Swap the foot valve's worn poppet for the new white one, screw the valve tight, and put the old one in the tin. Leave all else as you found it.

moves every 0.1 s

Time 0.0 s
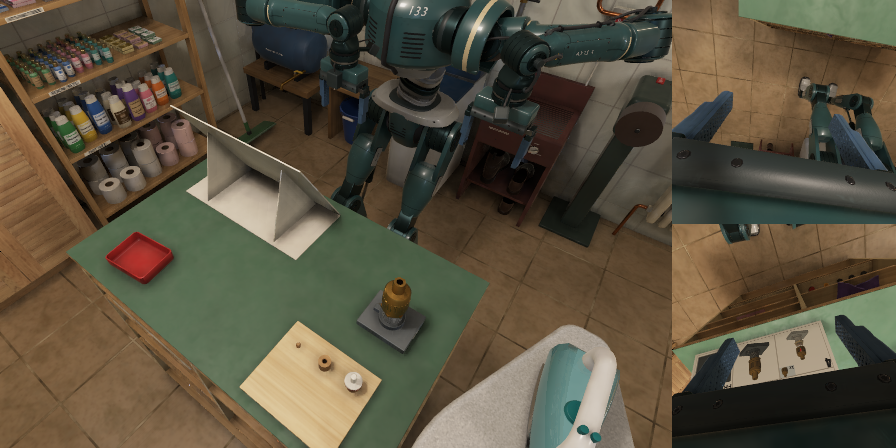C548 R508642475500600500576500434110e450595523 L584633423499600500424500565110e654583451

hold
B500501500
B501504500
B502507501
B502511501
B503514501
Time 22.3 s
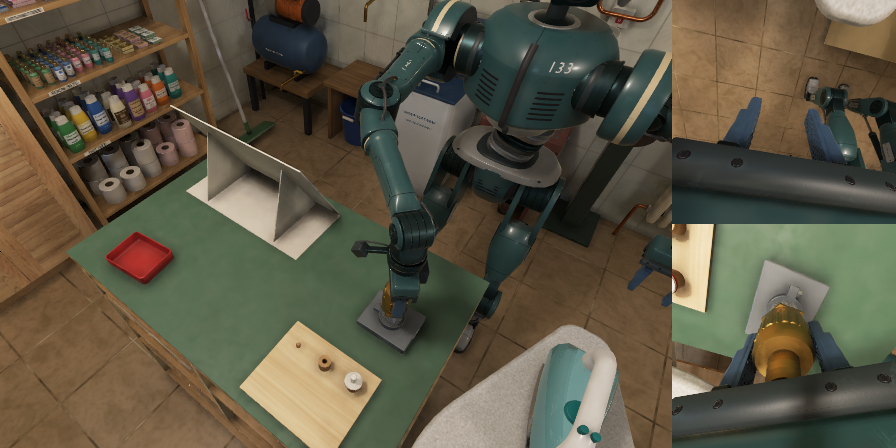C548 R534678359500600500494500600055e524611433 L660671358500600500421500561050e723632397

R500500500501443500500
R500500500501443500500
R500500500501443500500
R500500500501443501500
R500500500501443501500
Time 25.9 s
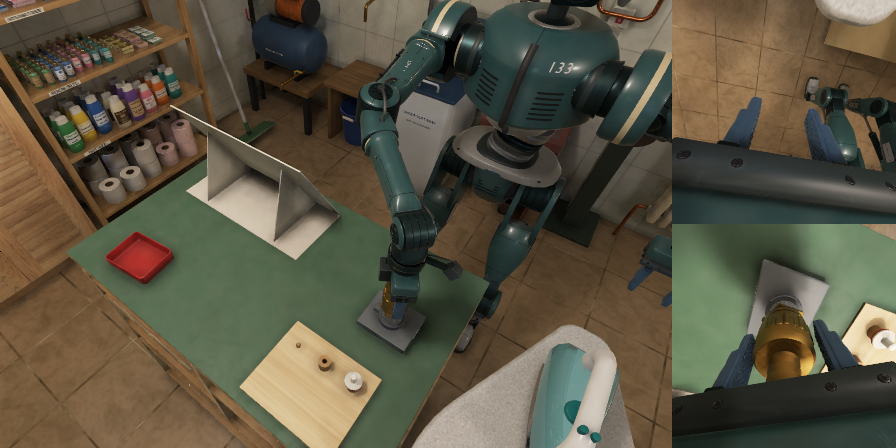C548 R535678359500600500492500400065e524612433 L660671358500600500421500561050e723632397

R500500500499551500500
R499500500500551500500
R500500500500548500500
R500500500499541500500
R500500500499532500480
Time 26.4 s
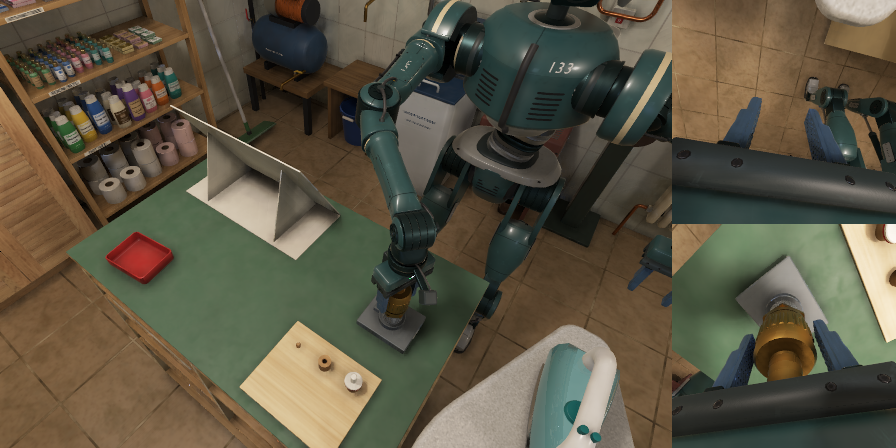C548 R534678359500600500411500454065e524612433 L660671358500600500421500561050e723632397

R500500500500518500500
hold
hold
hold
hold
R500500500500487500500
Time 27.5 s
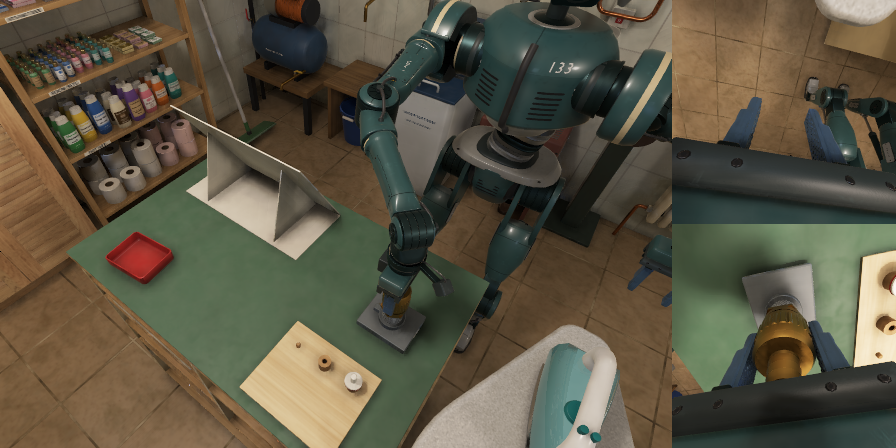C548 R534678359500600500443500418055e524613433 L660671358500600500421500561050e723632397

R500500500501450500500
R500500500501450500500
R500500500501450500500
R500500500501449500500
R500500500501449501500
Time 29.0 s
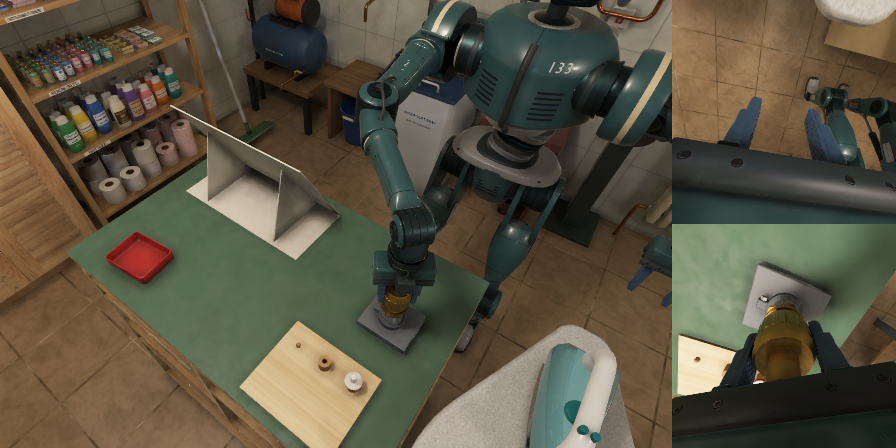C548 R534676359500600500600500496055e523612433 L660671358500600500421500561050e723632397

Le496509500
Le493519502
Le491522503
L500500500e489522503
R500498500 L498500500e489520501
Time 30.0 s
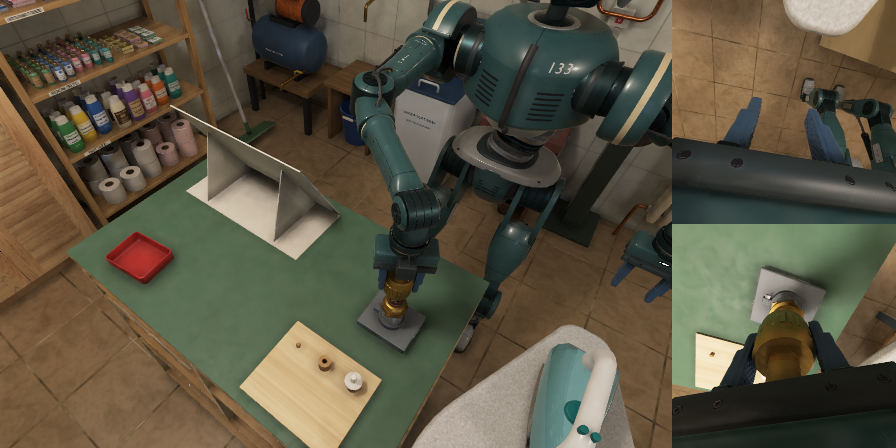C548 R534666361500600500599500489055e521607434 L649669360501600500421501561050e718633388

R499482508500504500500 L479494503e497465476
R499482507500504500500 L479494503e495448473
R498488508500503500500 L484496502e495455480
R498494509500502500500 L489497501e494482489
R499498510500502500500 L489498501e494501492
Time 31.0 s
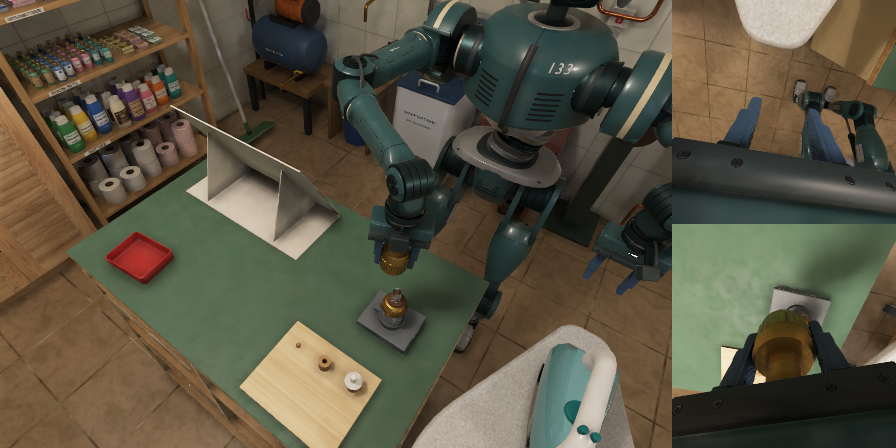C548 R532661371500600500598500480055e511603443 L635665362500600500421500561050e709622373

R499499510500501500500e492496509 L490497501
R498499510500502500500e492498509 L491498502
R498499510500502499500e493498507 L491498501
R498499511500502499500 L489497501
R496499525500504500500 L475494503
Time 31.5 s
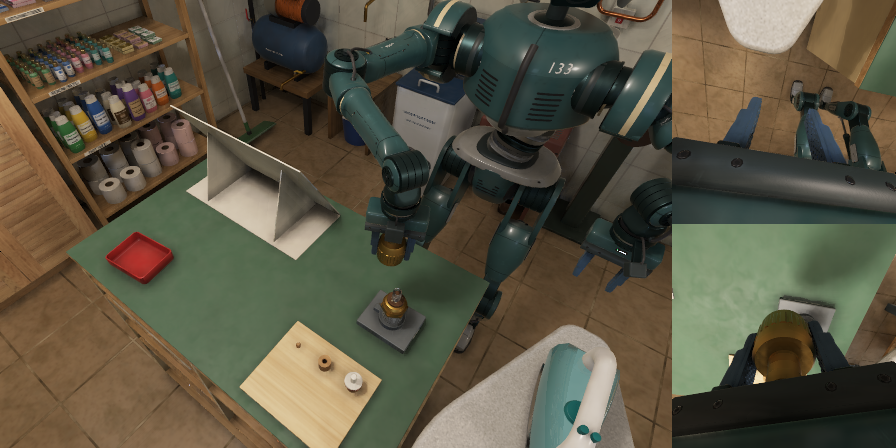C548 R531661378500600500597500476055e507602447 L629664362500600500420500561050e702629369

R491500545500508500500 L455489505e447521475
R488505557500511500500 L443488506500500500500e438505470
R488511559501512500500 L440489504e440488471
R491524549501512500500 L441492501e444479476
R494540536501513499500 L441495499e448473481
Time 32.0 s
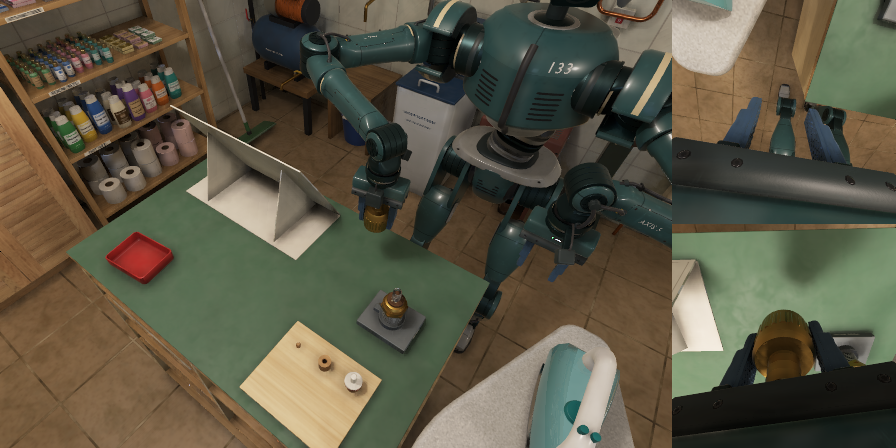C548 R526669405500600500590500456055e493603471 L597658365501600500421500561050e670630355

R496552522501513499500 L440499497e448471487
R498556509500511500500 L440502494e449475493
R499551502500509501500 L441504493500500501500
R500541501500507500500 L441504492
R501528500499504500500 L440504493
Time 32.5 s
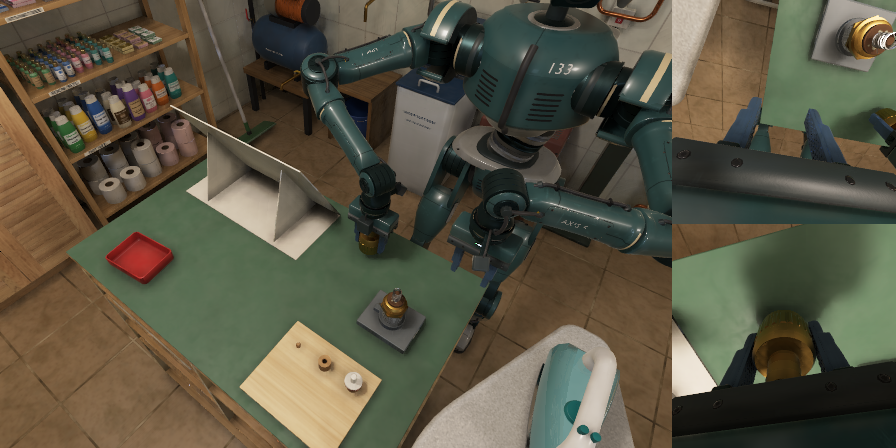C548 R525695409500600501581500441055e493617473 L567659362501600500420501561050e640619354

R501518500 L440504493
R500508500 L443507493
R500501500500500500500 L447510494
L459513496499500501500
R500502500500500500517 L473514497
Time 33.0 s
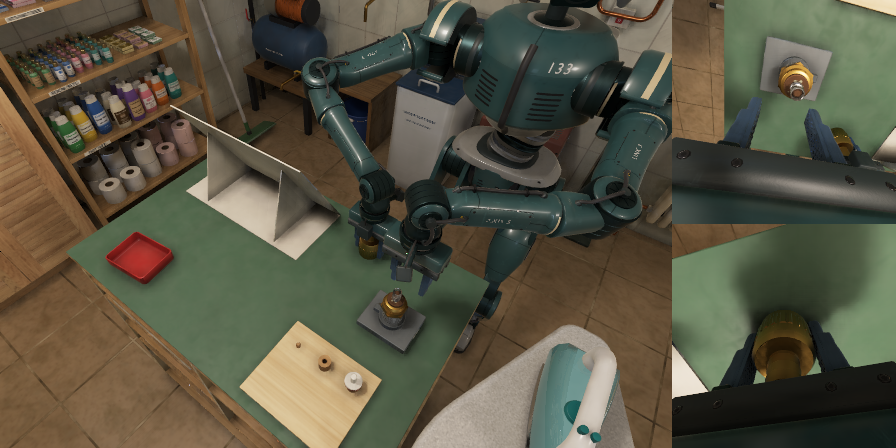C548 R525700409500600500580500440055e494619473 L537663359501600500420501561050e612617366

L486511498
hold
hold
hold
hold
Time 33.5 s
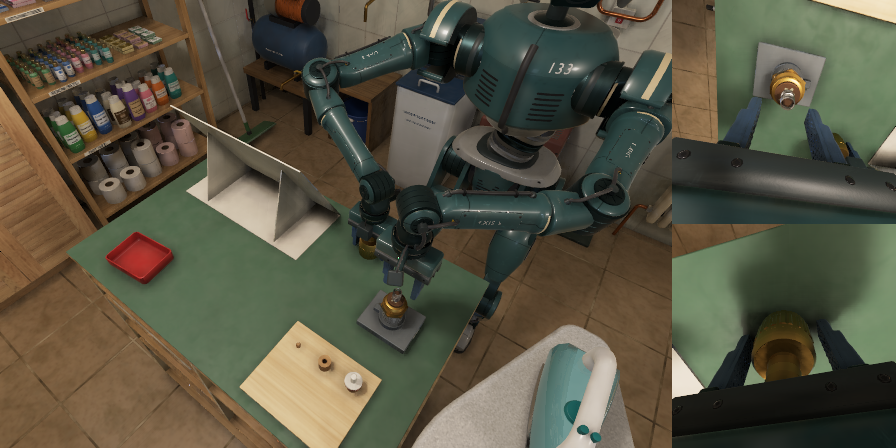C548 R525700409500600500580500440072e494619473 L535665359500600500420501561050e609617369

R500488500 L498506499500500501494
R500474500 L496513499500500500484
R500461500 L497516500
R500454500 L499517500500500500493
R500460500 L500514500
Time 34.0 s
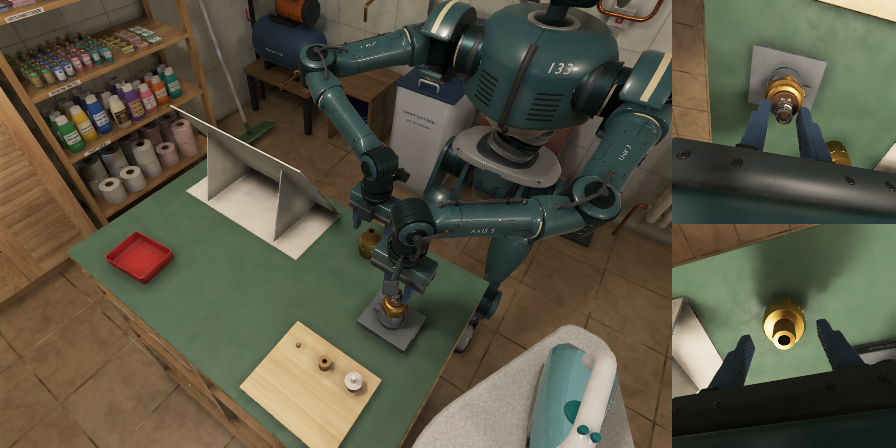C548 R525682409500600499580500440072e492612475 L533673359500600500420500561030e607620370

R500473500 L500509500
R501487500 L500505501
R500496500
hold
L500500499500500500485
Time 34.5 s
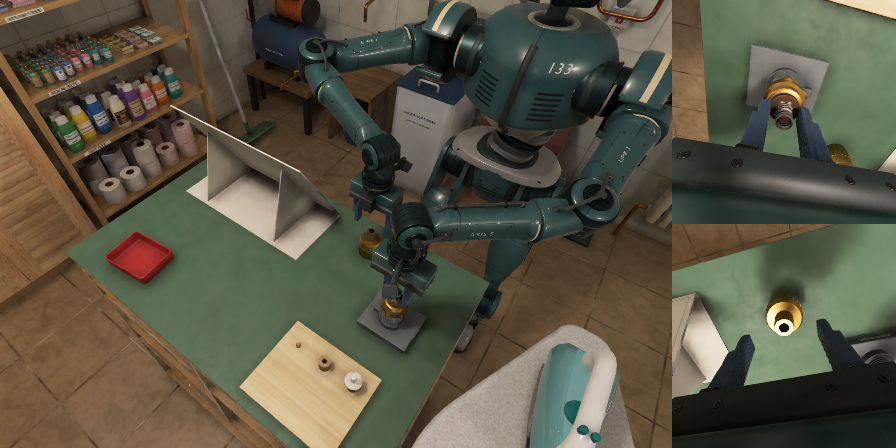C548 R525677409500600500580500440072e492609476 L533675359500600500420500561030e608622370

hold
hold
hold
hold
hold
L500490500
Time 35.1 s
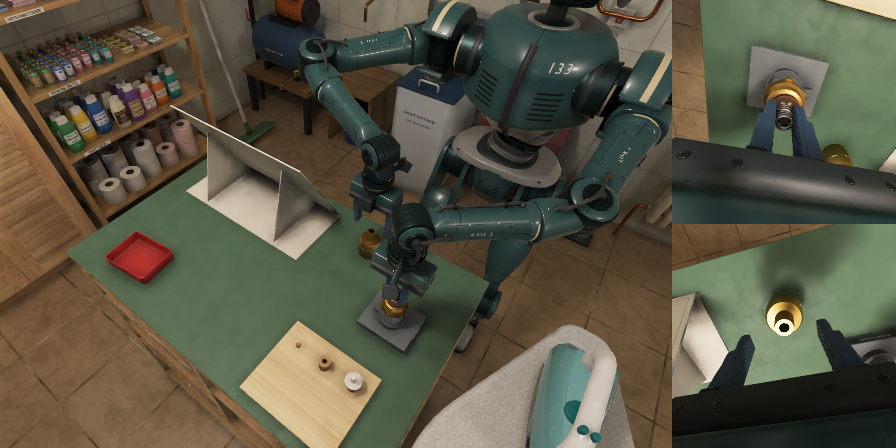C548 R525677409500600500580500440072e492609476 L533674359500600500420500561019e608622370

R500498499500500500503 L501479500e502488496
R501489496 L505469497e505481492
R502479491500500500489 L511464492e511482489
R504470479 L527473483
R507467465500501500484 L541485474
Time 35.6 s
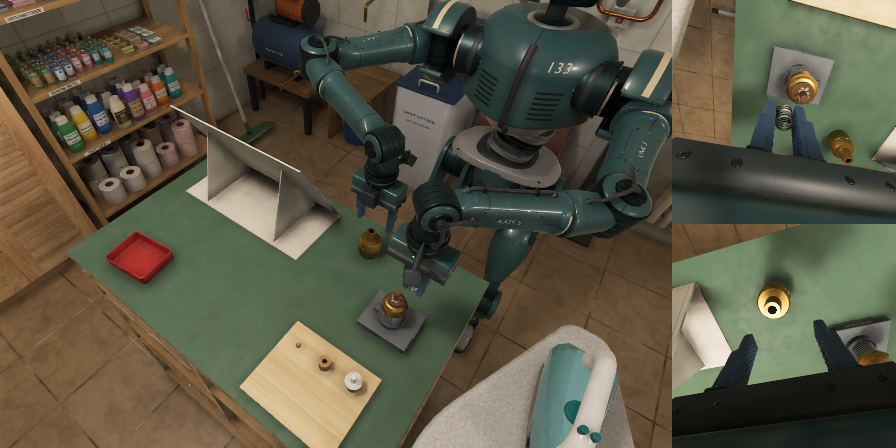C548 R526667402500600500580500440061e493605472 L542659353500600499421500561019e614614364

R510477453 L547491469
R511489445500500500494 L548492469
R511496441 L548492470
R511500441500500501495 L547491470e543496487
R511502443 L547491470e541494490
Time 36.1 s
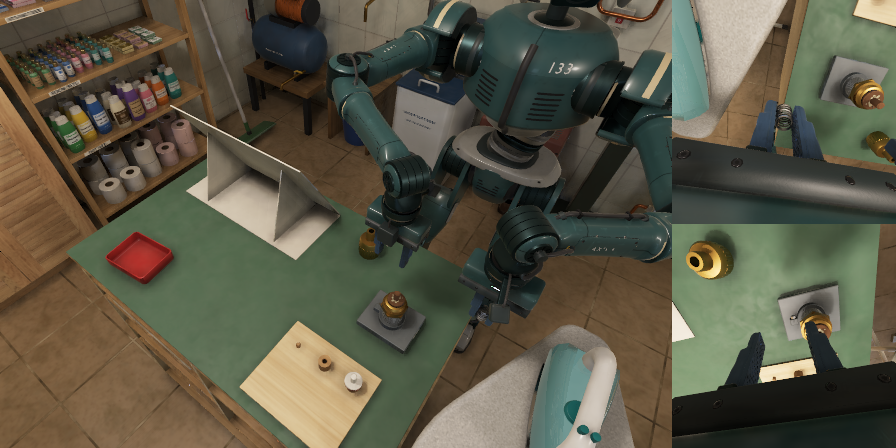C548 R532662371500600501579501439047e508603446 L568654336499600499421500561019e638614353

R509504449 L547491470e540495493
R506511467 L544492472e534495495
R502516485 L539492475
R499512495 L529493481
R499505499499500500503 L519496487
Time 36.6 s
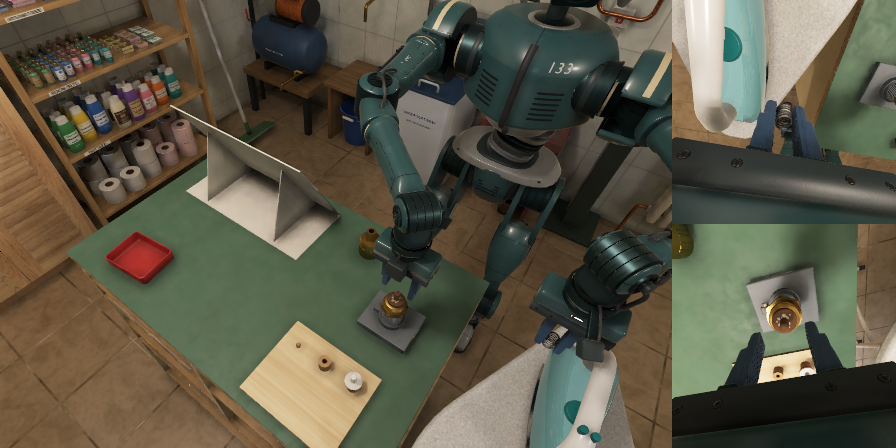C548 R534667359500600501579501439047e523607433 L589650322500600500421500561019e656612351

L510498494
R499500500499500500497
L500500500
R500500500500500500500
hold
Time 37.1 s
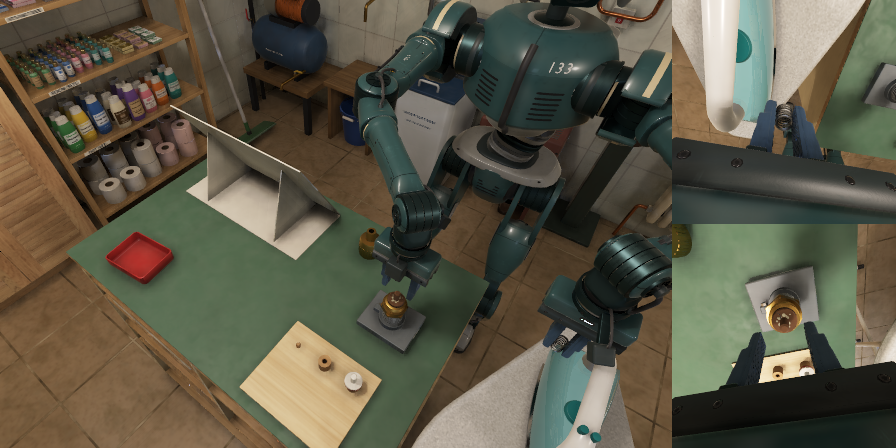C548 R534667359500600500579500439046e522607433 L591650321500600499421500561019e658612351

hold
hold
R500505500500500500495
R500511500500500500485
R500515499
R500516499500500500490
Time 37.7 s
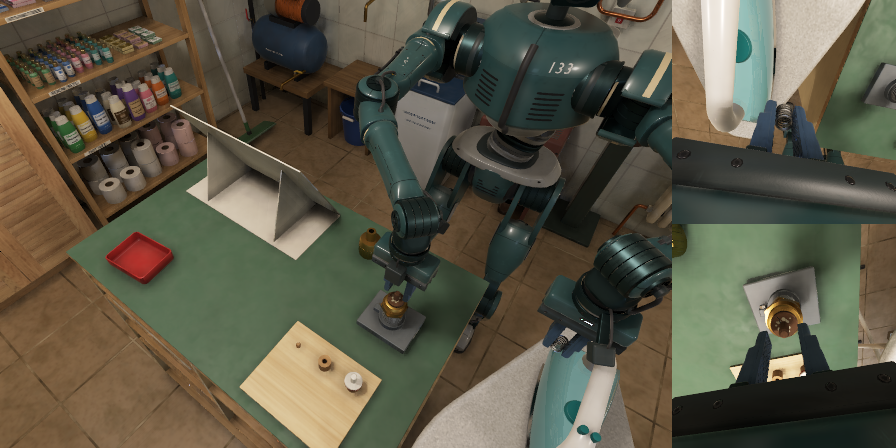C548 R534671359500600500579500439031e523609433 L591650321500600499421500561019e658612351

R500513500
R500509500
R500505500
hold
hold
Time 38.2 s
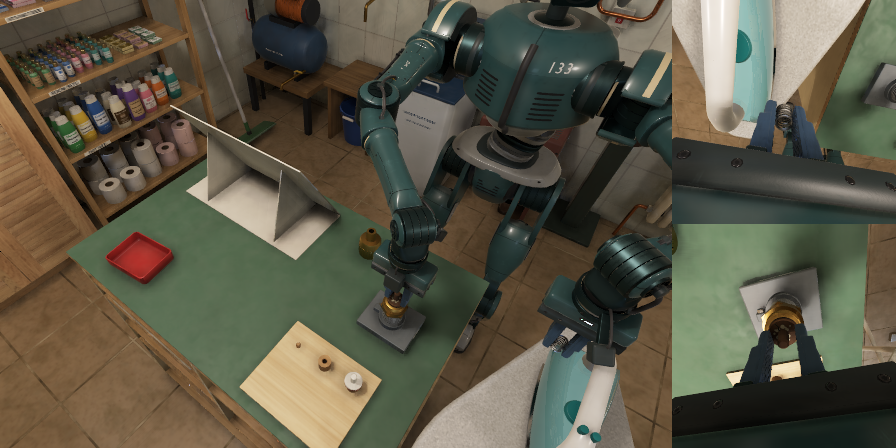C548 R534676359500600500579500439026e524611433 L591650321500600499421500561019e658612351

R500499500500500500483
hold
hold
R500500500
hold
hold
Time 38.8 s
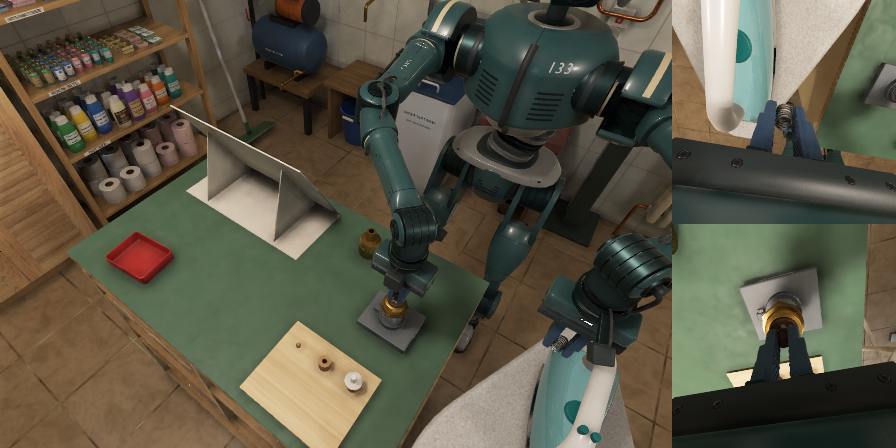C548 R534675359500600500579500439011e524611433 L591650321500600499421500561019e658612351

R500490500
R500478501500502500500
R499467506500512500500
R499464513500524500500
R497474526500536500500
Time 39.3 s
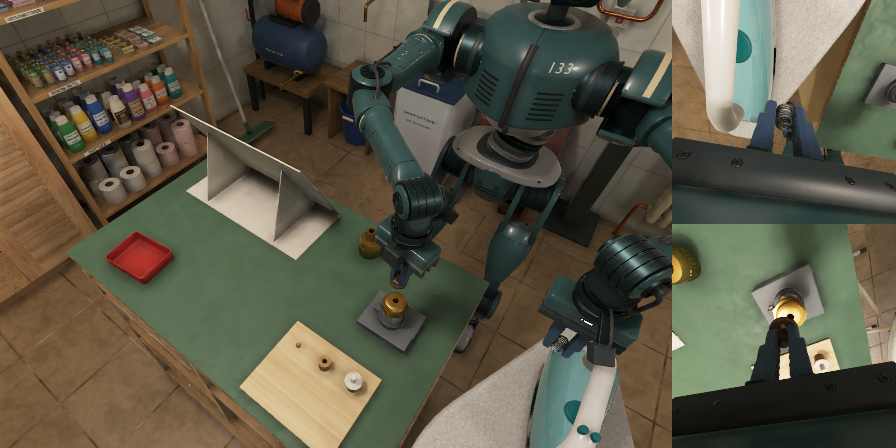C548 R534661363500600500561500421011e519604436 L591650321500600499421500561019e658612351

R496489538500546500500e466488530
R495496544500552499500e466491533
R496496546500553499500e469492535
R496496546500554500500
R495496546500554500500
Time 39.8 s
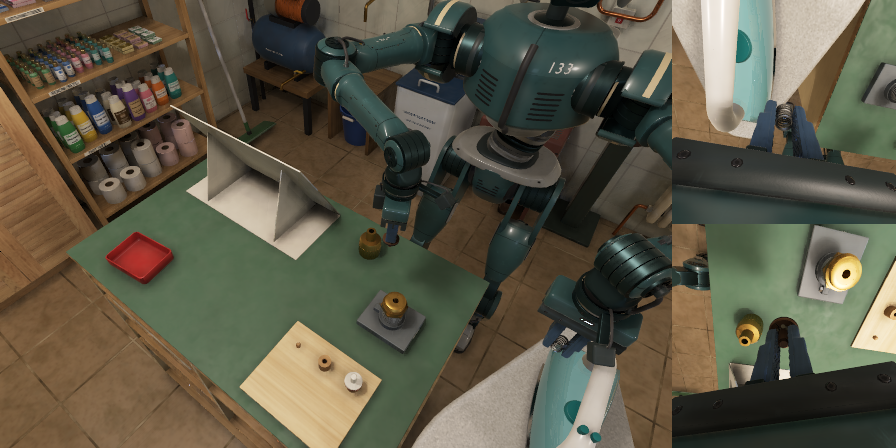C548 R532658388499600499467499406011e502599454 L591650321500600499421500561019e658612351

R495497546501554499500
R495497546501554499500
R495496546500554500500
R496496546500554500500e486493540
R496497544501551499500e489493539
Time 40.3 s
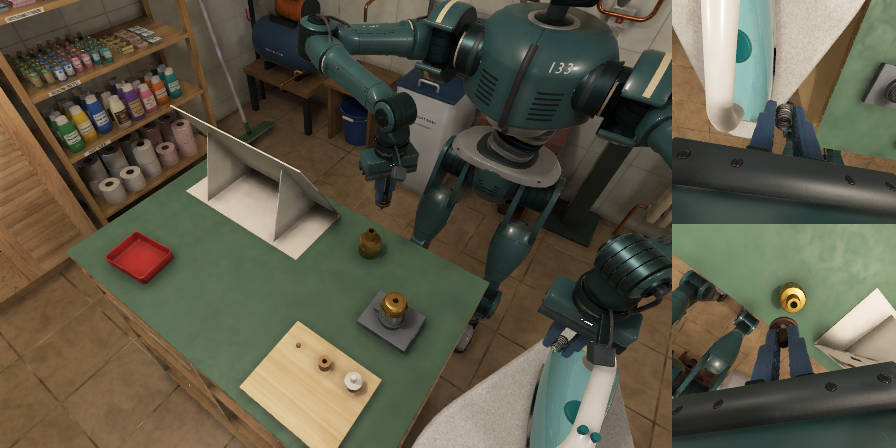C548 R529655413499600499402499480011e492596476 L591649321500600499421500561019e658612351

R496497540501547499500
R497497531501537500500
R498498521501525500500
R499500511501513500500
hold
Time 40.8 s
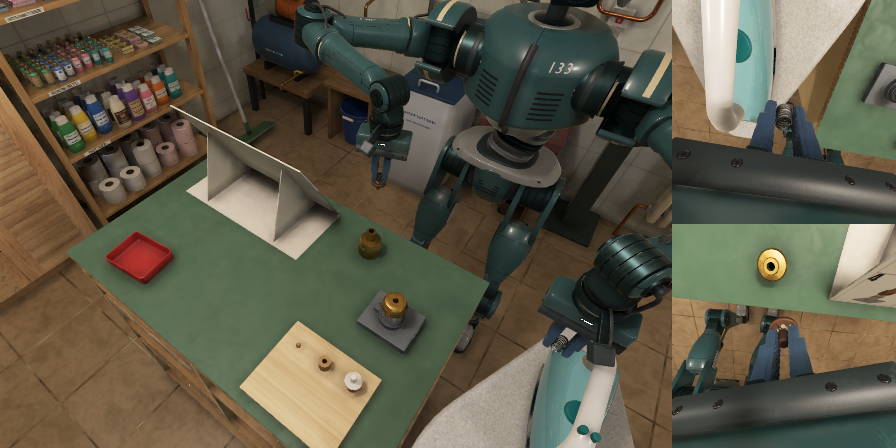C548 R528654426500600500404500530011e489595490 L591650321500600499421500561019e658612351

hold
R500500499500500500500
hold
hold
B500500495
B500500484
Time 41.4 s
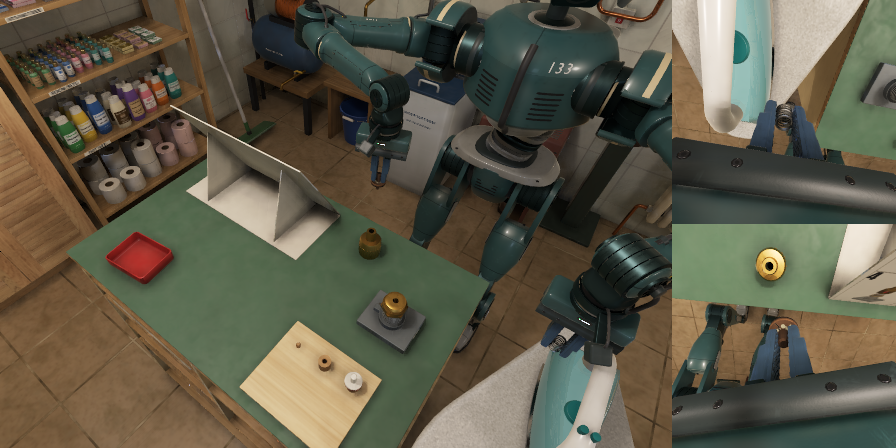C548 R528654426500600500405499531011e490595490 L589650322500600499421500562019e657612351

B500500472
R499500501 B500500461
B500500451
B500500443
B500500436
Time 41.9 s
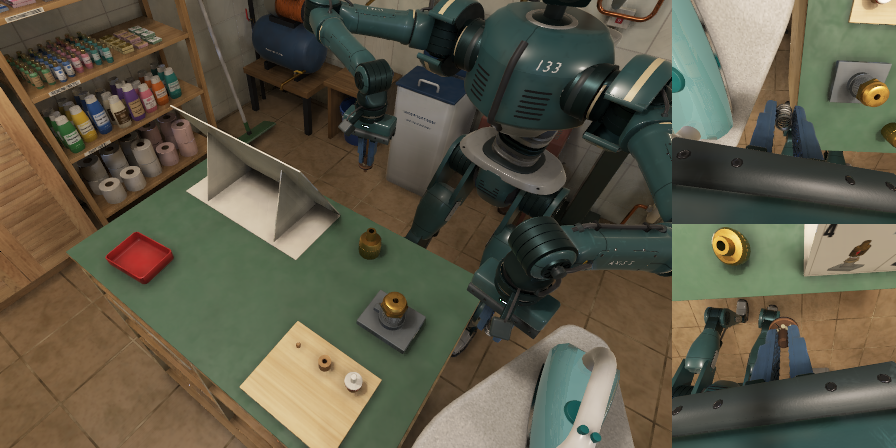C548 R521654444500600500412500547011e494595511 L562650330500600500434500575019e637612346

B500500430
B500500427
B500500425
B500500425
B500500427
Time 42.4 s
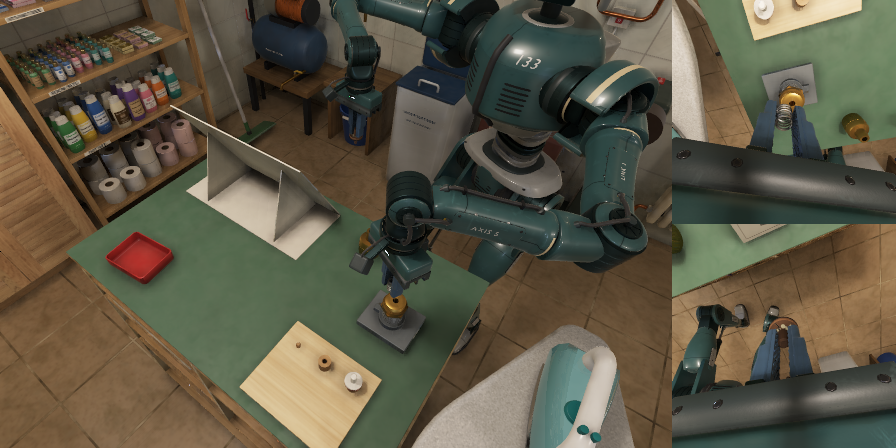C548 R517655473500600500429500570011e510595545 L524650352500600500458500591019e601612346

B500500432
B500500438
B500500445
B500500454
B500500464
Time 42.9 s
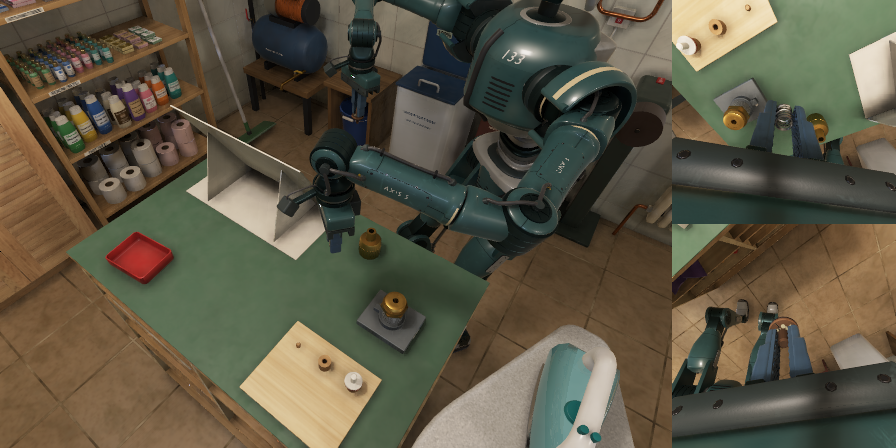C548 R519655495500600500446500584011e529595568 L500650375500600500478500598019e572612354

B500500475
B500500487
hold
hold
hold
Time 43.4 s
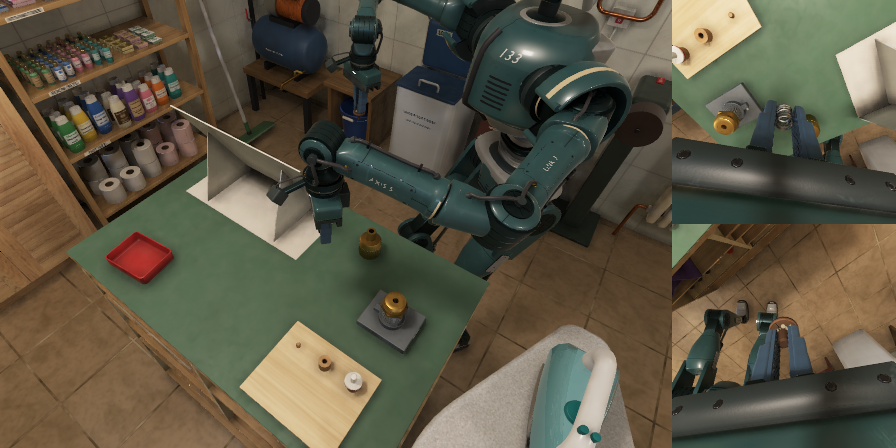C548 R520654498500600500449500586011e534595572 L497650379499600500481500598019e566612356

hold
hold
L500511495
L500524490
L500538484
L500549480
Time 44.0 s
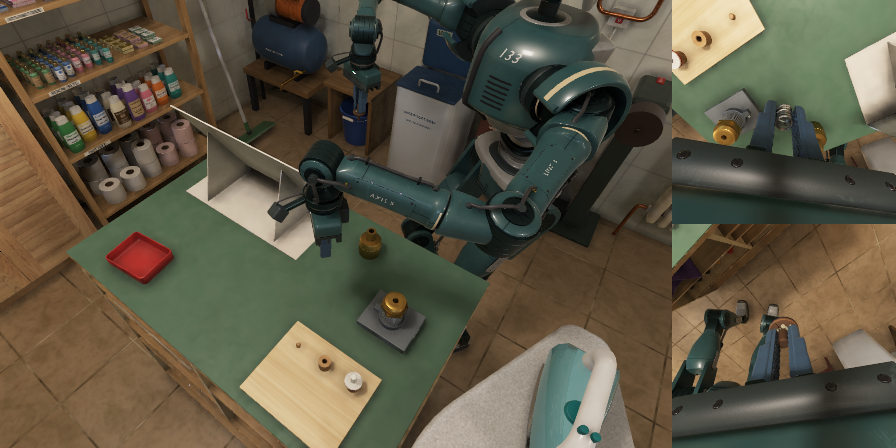C548 R520654498500600500449500586011e534595572 L497659375500600500481500598019e568616355

L500556479
L499558482
L499557488e502519504
L500554494e500518506
L501542497e500515506
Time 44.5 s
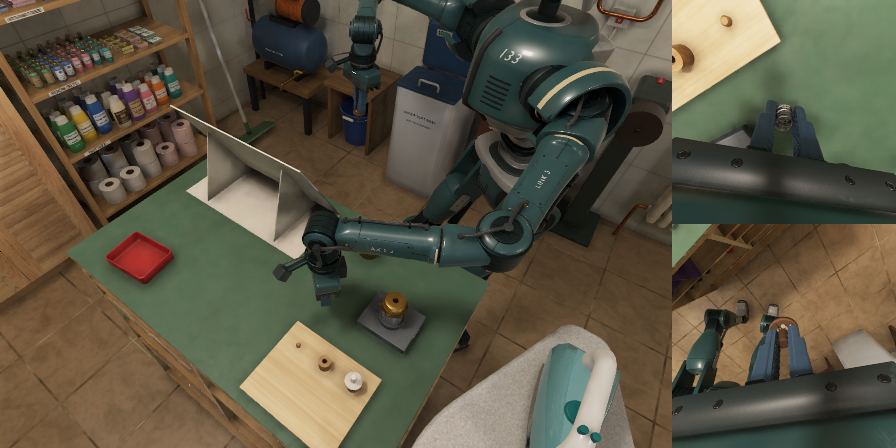C548 R520655498500600500449500586011e534595572 L496688367500600500481500598019e570628357

L501528500
L500513500
L500503500500501500500
hold
hold
